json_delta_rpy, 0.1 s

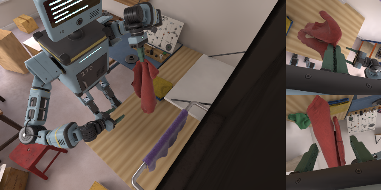R 439 -138 1038, 0 92 -39, -100 0 0, 68. L 462 89 1302, 38 -24 -89, 18 -93 32, 3. Base. Camera 862 -385 1854, -38 44 -81, 79 61 -4

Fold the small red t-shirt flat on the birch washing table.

{"right": {"position": {"x": -4.8, "y": 12.6, "z": 6.4}, "rotation": {"roll": 2.1, "pitch": -0.1, "yaw": 0.2}, "grip": 0.41}, "left": {"grip": 0.01}}
